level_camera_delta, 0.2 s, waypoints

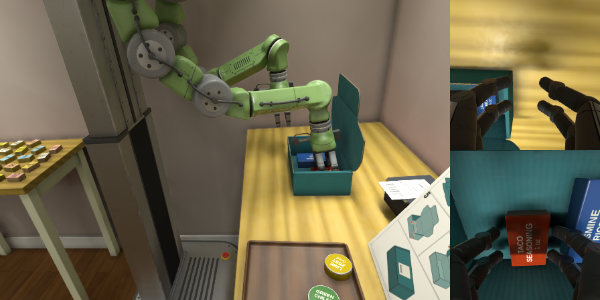R 274 493 777, 16 99 0, 11 -1 99, 67, tips 19 -40 147, 18 43 147, -18 39 147, -18 -40 147. L 175 386 984, 8 100 -1, 12 0 99, 36, tips 18 26 147, 18 -26 146, -18 -26 146, -18 26 147. Base. Camera 521, -5 44 89, 99 10 0

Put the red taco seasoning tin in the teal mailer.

R500462500499500500504t500500500i500504500m500500500r500499500 L500500500500500500499t500500500i500500500m500500500r500500500 B500500500
